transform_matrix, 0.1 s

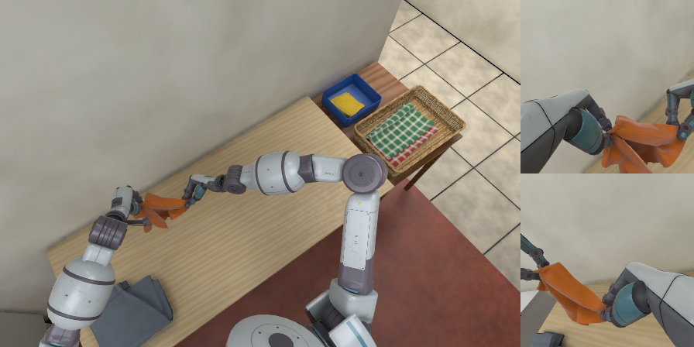R 762 -7 315, -11 80 -59, 98 -1 -19, 0, tips 21 49 154, 31 64 155, 6 59 153. L 805 143 422, 15 -11 -98, -95 25 -17, 0, tips 22 -50 153, 30 -66 155, 5 -60 154. Base. Camera 203 -25 1500, 38 -22 -90, -57 -82 -4
right matrix: 0.161 0.981 -0.108 0.762 0.601 -0.011 0.799 -0.007 0.783 -0.194 -0.591 0.315; gripper: 0.000; thumb: 0.021 0.049 0.154; index: 0.031 0.064 0.155; middle: 0.006 0.059 0.153
left matrix: -0.264 -0.953 0.147 0.805 -0.962 0.249 -0.112 0.143 0.070 -0.171 -0.983 0.422; gripper: 0.000; thumb: 0.022 -0.050 0.153; index: 0.030 -0.066 0.155; middle: 0.005 -0.060 0.154
base: 0.000 0.000 0.000

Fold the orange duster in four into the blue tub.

right matrix: 0.130 0.987 -0.093 0.766 0.698 -0.025 0.715 -0.016 0.704 -0.158 -0.693 0.324; gripper: 0.001; thumb: 0.026 0.088 0.135; index: 0.028 0.036 0.142; middle: 0.007 0.049 0.147
left matrix: -0.236 -0.964 0.119 0.802 -0.968 0.223 -0.115 0.146 0.085 -0.143 -0.986 0.418; gripper: 0.001; thumb: 0.026 -0.086 0.136; index: 0.029 -0.042 0.143; middle: 0.007 -0.048 0.148
